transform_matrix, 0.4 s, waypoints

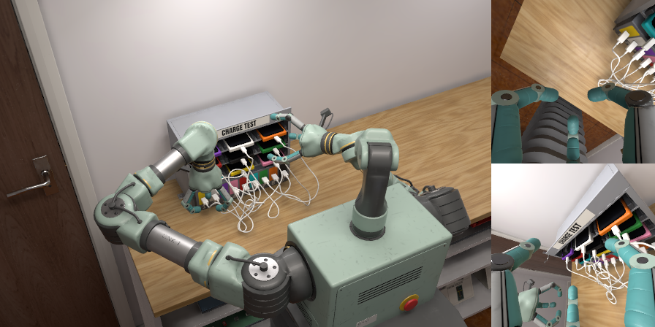R 528 -71 293, 83 48 -28, -24 -14 -96, 110, tips 0 -63 147, 54 31 147, -55 31 147. L 464 182 188, 0 0 -100, 93 -37 0, 48, tips 0 32 133, 27 -16 133, -28 -16 133. Base. Camera -544 495 1253, 69 -30 -66, -42 -91 -3
right matrix: 0.497 -0.241 0.834 0.528 -0.868 -0.136 0.478 -0.071 -0.002 -0.961 -0.277 0.293; gripper: 0.110; thumb: 0.000 -0.063 0.147; index: 0.054 0.031 0.147; middle: -0.055 0.031 0.147
left matrix: 0.366 0.931 -0.003 0.464 0.931 -0.366 0.003 0.182 0.002 -0.004 -1.000 0.188; gripper: 0.048; thumb: 0.000 0.032 0.133; index: 0.027 -0.016 0.133; middle: -0.028 -0.016 0.133
base: 0.000 0.000 0.000

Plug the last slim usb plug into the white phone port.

done
